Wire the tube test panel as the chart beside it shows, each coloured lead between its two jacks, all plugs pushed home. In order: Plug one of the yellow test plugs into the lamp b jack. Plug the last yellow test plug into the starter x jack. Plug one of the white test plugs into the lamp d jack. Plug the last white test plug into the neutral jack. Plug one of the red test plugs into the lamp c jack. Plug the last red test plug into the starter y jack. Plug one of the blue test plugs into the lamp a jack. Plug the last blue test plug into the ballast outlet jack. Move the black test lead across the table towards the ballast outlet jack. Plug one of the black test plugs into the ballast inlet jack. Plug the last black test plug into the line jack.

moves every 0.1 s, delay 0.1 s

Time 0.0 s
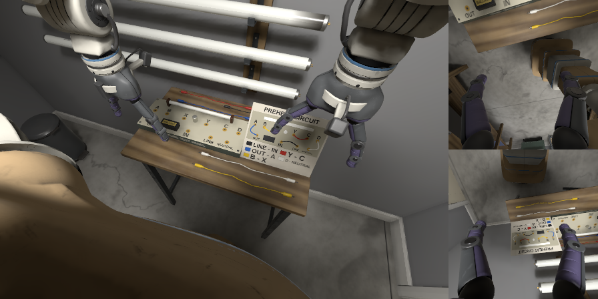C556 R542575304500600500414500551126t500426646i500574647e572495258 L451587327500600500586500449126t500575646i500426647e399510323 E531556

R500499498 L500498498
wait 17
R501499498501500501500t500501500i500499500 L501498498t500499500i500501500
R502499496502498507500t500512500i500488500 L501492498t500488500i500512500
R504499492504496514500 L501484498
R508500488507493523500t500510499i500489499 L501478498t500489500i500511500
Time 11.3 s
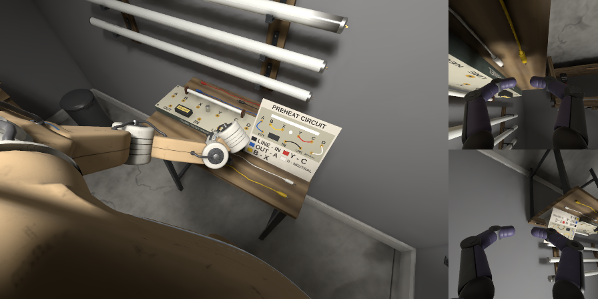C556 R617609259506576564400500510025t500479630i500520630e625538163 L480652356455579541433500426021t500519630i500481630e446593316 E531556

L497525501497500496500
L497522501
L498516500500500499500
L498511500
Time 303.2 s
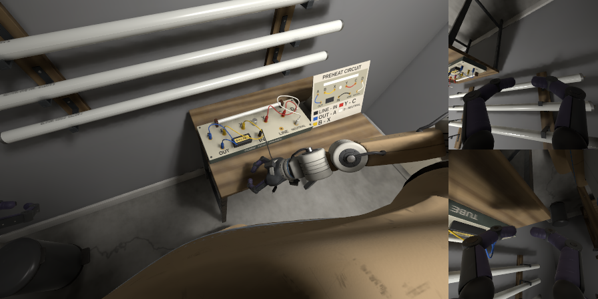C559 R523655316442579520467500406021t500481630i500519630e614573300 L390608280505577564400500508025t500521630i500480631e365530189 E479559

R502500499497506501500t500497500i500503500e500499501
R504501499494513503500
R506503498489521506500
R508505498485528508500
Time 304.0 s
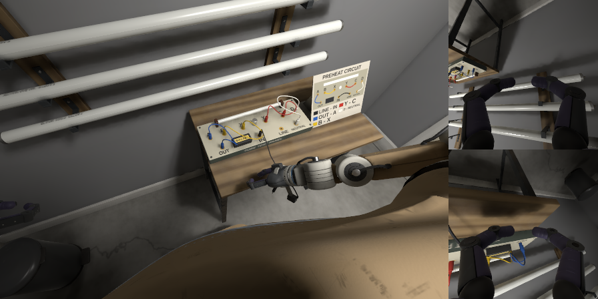C559 R527658316444577529424466444027t500478630i500522631e616575295 L390608280505577564400500508025t500521630i500480631e365530189 E479559

R511507496482535513500
R512508495482535513500
R514510495482534514500e502506488
R514510496483534516500
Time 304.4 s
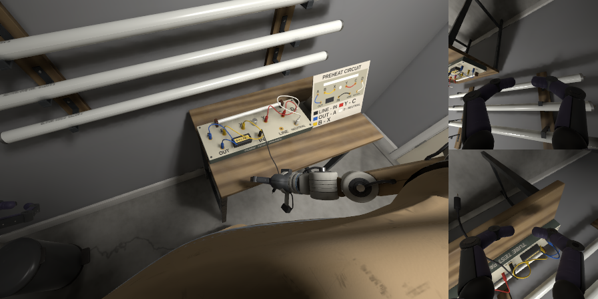C559 R532662315446576536418444496027t500478630i500522631e618578289 L390608280505577564400500508025t500521630i500480631e365530189 E479559

R515510495483534517500
R515510493483534517500
R516510491484533518500
R516510490484534519500
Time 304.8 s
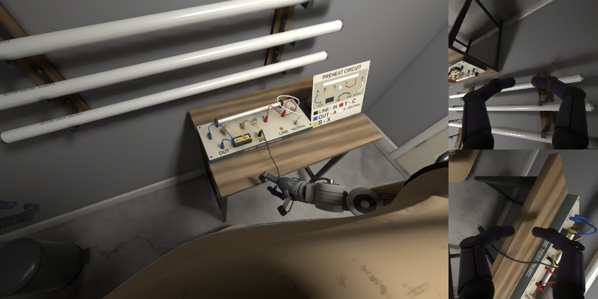C559 R537666313448573543443432546027t500478630i500522631e619580283 L390608280505577564400500508025t500521630i500480631e365530189 E479559

R516509488485534519500
R516509487485533520500
R516509487486533520500
R517510488485533521500e497507480
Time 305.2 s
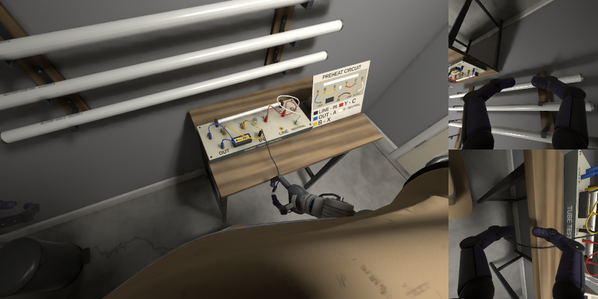C559 R544670309450570551492437577027t500478630i500522631e619583274 L390608280505577564400500508025t500521630i500480631e365530189 E479559

R517511492484532521500
R516513497483530522500
R515515504482530522500
R513516508481529521500
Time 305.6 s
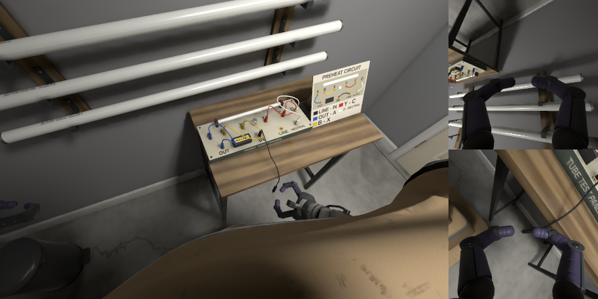C559 R551676306453568557544462581027t500478630i500522631e618585267 L390608280505577564400500508025t500521630i500480631e365530189 E479559

R512517511480529521500
R511517512479529521500
R509515512480528520500
R509514511482526518500
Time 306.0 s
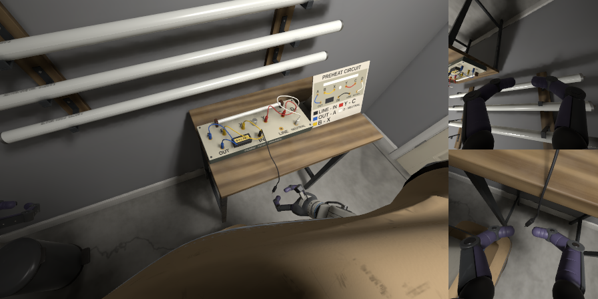C559 R555683311456570556580502560027t500478630i500522631e617587265 L390608280505577564400500508025t500521630i500480631e365530189 E479559

R506511508486520513500
R504507506490515509500
R502502503495508505500
R502500500
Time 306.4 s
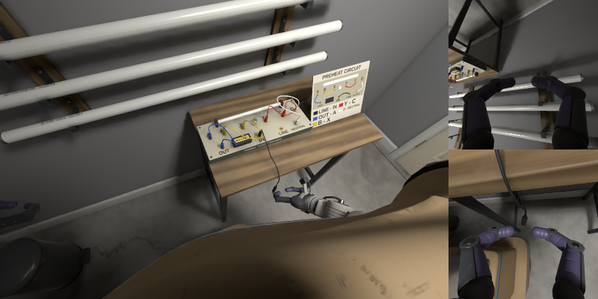C559 R557687314458573554590526535027t500478630i500522631e615589265 L390608280505577564400500508025t500521630i500480631e365530189 E479559

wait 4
R500499500
hold
hold
R500499499
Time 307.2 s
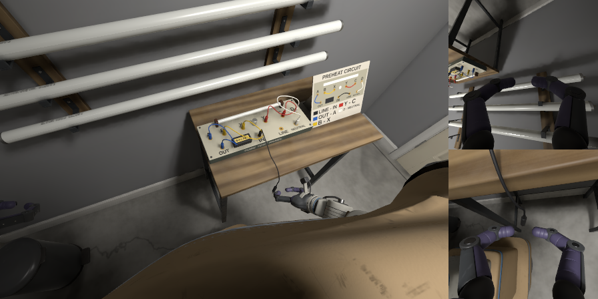C559 R557688315458573554590526534027t500478630i500522631e615589265 L390608280505577564400500508025t500521630i500480631e365530189 E479559

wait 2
R497507505500500503500e493506505
R493515510500501505500e485513507
R490518513500501504500e480516506
R490516512e481514502
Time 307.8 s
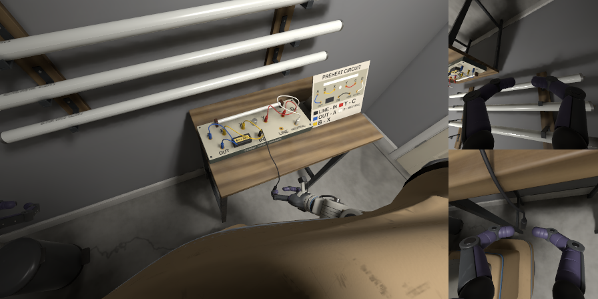C559 R555691317455571555589530534027t500478630i500522631e611592266 L390608280505577564400500508025t500521630i500480631e365530189 E479559

R492512509500500501500e484511500
R495508506e489507499
hold
hold
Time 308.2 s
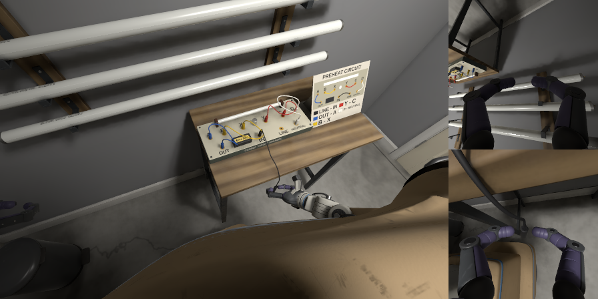C559 R552696321454570555589532534027t500478630i500522631e605597266 L390608280505577564400500508025t500521630i500480631e365530189 E479559

hold
Rt500507500i500495500
hold
Ri500495500
Rt500503500i500495500
